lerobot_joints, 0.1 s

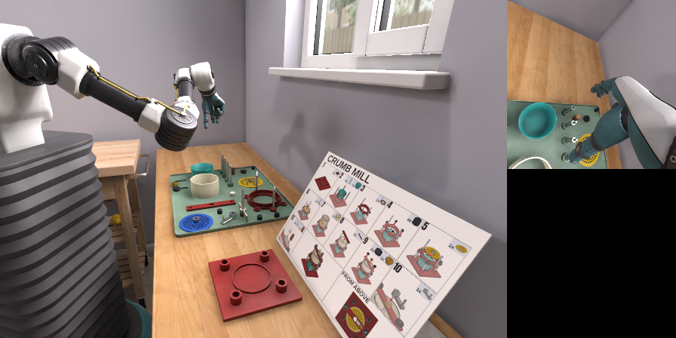R joints 13 57 116 51 -81 20, 470 -410 263, 0 0 -100, 100 4 0, 96, tips 15 -12 123, 24 105 124, 6 106 125, -10 40 66, -22 39 60. Torso joints 406. Base. Camera -583 -829 490, 91 20 -36, 22 -98 1
{"j1.pos": 13.2, "j2.pos": 56.7, "j3.pos": 116.5, "j4.pos": 51.5, "j5.pos": -81.3, "j6.pos": 20.0, "grip.pos": 100, "thumb_x.pos": 15.0, "thumb_y.pos": -12.3, "thumb_z.pos": 123.0, "index_x.pos": 23.7, "index_y.pos": 105.4, "index_z.pos": 124.3, "middle_x.pos": 6.0, "middle_y.pos": 106.3, "middle_z.pos": 125.3, "ring_x.pos": -10.1, "ring_y.pos": 39.8, "ring_z.pos": 66.3, "little_x.pos": -21.5, "little_y.pos": 39.1, "little_z.pos": 59.9, "t1.pos": 405.7, "forward.pos": 0.0, "left.pos": 0.0, "turn_left.pos": 0.0}

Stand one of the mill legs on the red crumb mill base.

{"j1.pos": 13.0, "j2.pos": 57.1, "j3.pos": 116.6, "j4.pos": 51.7, "j5.pos": -81.0, "j6.pos": 20.2, "grip.pos": 100, "thumb_x.pos": 14.9, "thumb_y.pos": -12.0, "thumb_z.pos": 123.1, "index_x.pos": 23.1, "index_y.pos": 105.6, "index_z.pos": 124.3, "middle_x.pos": 5.9, "middle_y.pos": 106.3, "middle_z.pos": 125.3, "ring_x.pos": -10.4, "ring_y.pos": 40.2, "ring_z.pos": 67.1, "little_x.pos": -21.3, "little_y.pos": 39.2, "little_z.pos": 59.9, "t1.pos": 400.8, "forward.pos": -0.1, "left.pos": -0.1, "turn_left.pos": 0.0}
